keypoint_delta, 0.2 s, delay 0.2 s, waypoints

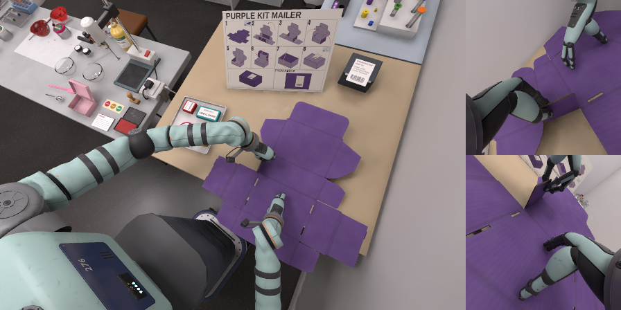R 51 810 64, 1 100 1, 47 -1 88, 81, tips 13 -11 103, 18 89 104, 4 89 105. L 21 749 230, 0 100 1, -96 0 29, 0, tips 11 -30 104, 18 -39 104, 3 -43 105. Base. Camera 1623, -12 94 32, 99 13 0

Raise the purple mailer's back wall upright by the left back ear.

R501509501496497494495502495t499500499i500500500m500496502 L479496451497500500506500498t505486495i500505498m500505497 B500500500
